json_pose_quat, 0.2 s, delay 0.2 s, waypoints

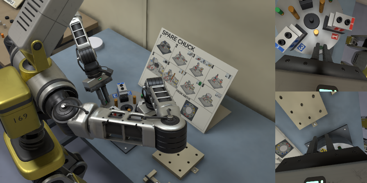R 360 -220 102, 0 0 -100, -100 9 0, 26. L 279 10 102, 7 -41 -91, -98 -17 1, 12. Base. Camera -145 -853 1032, 41 61 -68, 82 -57 -1
{"right": {"position": [0.360, -0.220, 0.102], "rotation": [0.000, 0.675, -0.738, 0.003], "gripper": 0.026}, "left": {"position": [0.279, 0.010, 0.102], "rotation": [0.140, 0.748, -0.628, 0.163], "gripper": 0.012}, "base": [0.000, 0.000, 0.000]}

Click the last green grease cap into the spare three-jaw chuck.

{"right": {"position": [0.360, -0.220, 0.101]}, "left": {"position": [0.279, 0.010, 0.096], "rotation": [0.137, 0.749, -0.627, 0.164], "gripper": 0.000}}
